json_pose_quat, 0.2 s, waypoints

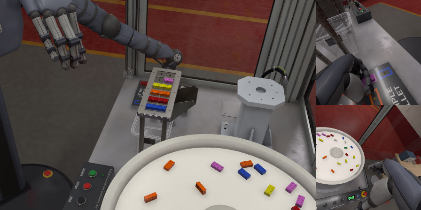R 609 -13 1381, 0 0 -100, 100 0 0, 96, tips 15 -12 123, 21 106 124, 4 106 125, -13 107 122, -28 104 102. L 244 562 738, -27 -22 -94, -62 78 0, 0, tips 19 -40 104, 19 -54 105, 6 -43 74, -10 -41 66, -21 -39 60. Base. Camera 1146 -297 1721, -55 56 -62, 68 73 6
{"right": {"position": [0.609, -0.013, 1.381], "rotation": [0.000, -0.707, -0.707, -0.001], "gripper": 0.096, "thumb": [0.015, -0.012, 0.123], "index": [0.021, 0.106, 0.124], "middle": [0.004, 0.106, 0.125], "ring": [-0.013, 0.107, 0.122], "little": [-0.028, 0.104, 0.102]}, "left": {"position": [0.244, 0.562, 0.738], "rotation": [0.166, 0.324, -0.929, 0.058], "gripper": 0.000, "thumb": [0.019, -0.040, 0.104], "index": [0.019, -0.054, 0.105], "middle": [0.006, -0.043, 0.074], "ring": [-0.010, -0.041, 0.066], "little": [-0.021, -0.039, 0.060]}, "base": [0.000, 0.000, 0.000]}

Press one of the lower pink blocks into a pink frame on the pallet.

{"right": {"position": [0.610, -0.011, 1.380], "rotation": [0.000, -0.707, -0.707, 0.000]}, "left": {"position": [0.243, 0.561, 0.740], "rotation": [0.167, 0.325, -0.929, 0.054], "gripper": 0.003, "thumb": [0.018, -0.032, 0.108], "index": [0.018, -0.062, 0.108], "middle": [0.006, -0.043, 0.073], "ring": [-0.010, -0.040, 0.065], "little": [-0.021, -0.039, 0.059]}}
